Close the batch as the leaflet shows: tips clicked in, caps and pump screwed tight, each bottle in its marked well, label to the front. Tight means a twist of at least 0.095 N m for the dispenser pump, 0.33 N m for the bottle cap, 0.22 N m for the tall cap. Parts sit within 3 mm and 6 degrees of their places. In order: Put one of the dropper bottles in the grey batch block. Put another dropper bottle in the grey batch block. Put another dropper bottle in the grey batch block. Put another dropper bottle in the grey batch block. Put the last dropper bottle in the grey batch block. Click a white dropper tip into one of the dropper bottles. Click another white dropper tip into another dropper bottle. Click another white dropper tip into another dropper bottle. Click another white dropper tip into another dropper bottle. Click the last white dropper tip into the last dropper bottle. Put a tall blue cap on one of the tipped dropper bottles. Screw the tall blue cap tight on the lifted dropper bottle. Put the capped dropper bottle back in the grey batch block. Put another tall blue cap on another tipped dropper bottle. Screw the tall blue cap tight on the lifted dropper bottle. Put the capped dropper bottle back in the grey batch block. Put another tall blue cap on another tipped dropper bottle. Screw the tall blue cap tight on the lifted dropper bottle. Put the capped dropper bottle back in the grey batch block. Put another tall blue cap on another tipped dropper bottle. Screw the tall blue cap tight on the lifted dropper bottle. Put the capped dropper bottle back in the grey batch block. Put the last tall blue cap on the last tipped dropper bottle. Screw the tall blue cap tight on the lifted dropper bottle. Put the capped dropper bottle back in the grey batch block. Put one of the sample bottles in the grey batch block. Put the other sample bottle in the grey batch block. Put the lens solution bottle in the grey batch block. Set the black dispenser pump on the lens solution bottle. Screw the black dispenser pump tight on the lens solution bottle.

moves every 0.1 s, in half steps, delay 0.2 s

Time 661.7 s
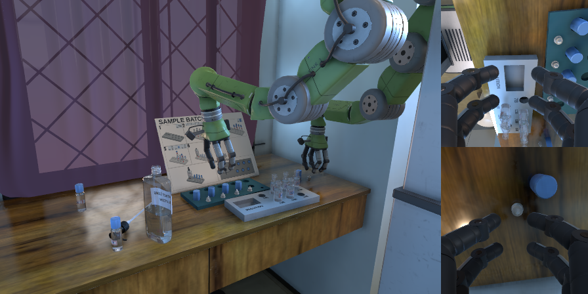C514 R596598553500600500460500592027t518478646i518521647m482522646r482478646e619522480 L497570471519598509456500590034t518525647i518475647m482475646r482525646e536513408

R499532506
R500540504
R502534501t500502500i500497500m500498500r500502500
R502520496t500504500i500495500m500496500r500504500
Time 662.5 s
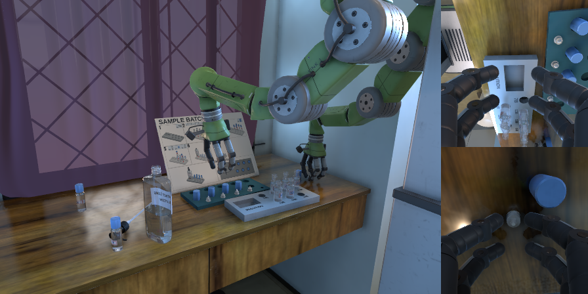C514 R595607554500600500461500592020t518482646i518518647m482519646r482481646e618521483 L497570472519598509456500590034t518525647i518475647m482475646r482525646e536513408

Rt500503499i500495498m500496499r500504499
Rt500501500i500499500m500499500r500501500
Rt500502499i500496498m500498499r500502499
Rt500506498i500491497m500493498r500507498
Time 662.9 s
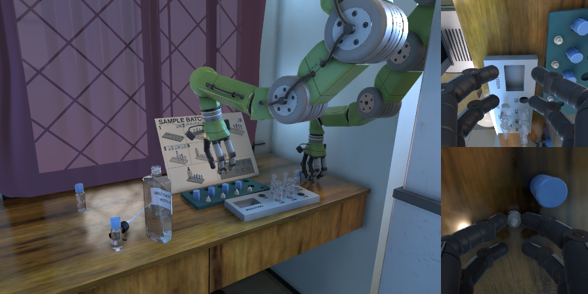C514 R595607554500600501461500592013t518485646i518514646m482515646r482485646e618521483 L497570471519598509456500590034t518525647i518475647m482475646r482525646e536513408

Rt500510496i500486494m500487495r500513495
hold
R501496498t500510496i500487495
R499478497500494500500t500508497i500488496m500496499r500504499
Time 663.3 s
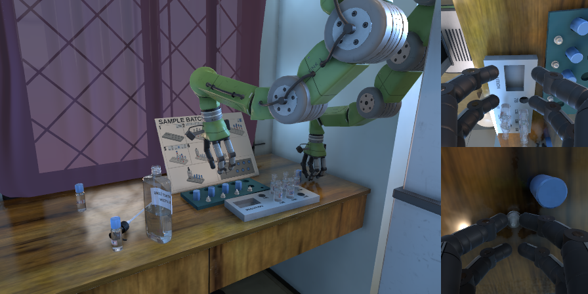C514 R595607554500600501460500592010t518487646i518512646m482509644r482491644e618521483 L497570471519598509456500590034t518525647i518475647m482475646r482525646e536513408

R494454494500488500500t500507498i500490497m500498500r500502500
R476432478500474500500t500506498i500491497m500499500r500501500
R455422457500462500500t500504499i500493498m500501501r500499501
R435434440500456500500t500503499i500495498m500503501r500497501
